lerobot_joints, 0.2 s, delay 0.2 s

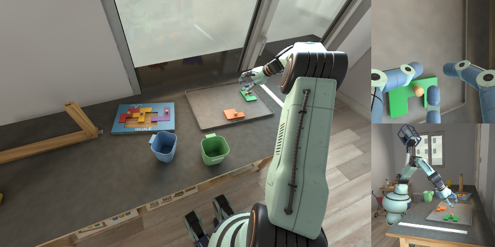R joints 49 46 63 47 59 -31, 532 -426 100, 51 20 -84, 70 -66 27, 30, tips 0 -23 147, 20 12 147, -20 12 146. Torso joints 152. Base. Camera 50 177 636, 56 -27 -79, -44 -90 0
{"j1.pos": 48.5, "j2.pos": 45.6, "j3.pos": 63.2, "j4.pos": 46.6, "j5.pos": 59.3, "j6.pos": -31.3, "grip.pos": 21, "thumb_x.pos": 0.0, "thumb_y.pos": -23.2, "thumb_z.pos": 146.6, "index_x.pos": 19.7, "index_y.pos": 11.5, "index_z.pos": 146.6, "middle_x.pos": -19.6, "middle_y.pos": 11.7, "middle_z.pos": 146.4, "t1.pos": 152.1, "forward.pos": 0.0, "left.pos": 0.0, "turn_left.pos": 0.0}

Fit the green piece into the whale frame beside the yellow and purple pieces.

{"j1.pos": 51.7, "j2.pos": 53.1, "j3.pos": 54.5, "j4.pos": 47.7, "j5.pos": 61.8, "j6.pos": -32.9, "grip.pos": 21, "thumb_x.pos": 0.0, "thumb_y.pos": -23.5, "thumb_z.pos": 146.8, "index_x.pos": 20.3, "index_y.pos": 12.4, "index_z.pos": 146.7, "middle_x.pos": -20.4, "middle_y.pos": 12.5, "middle_z.pos": 146.4, "t1.pos": 152.1, "forward.pos": 0.0, "left.pos": 0.0, "turn_left.pos": 0.0}
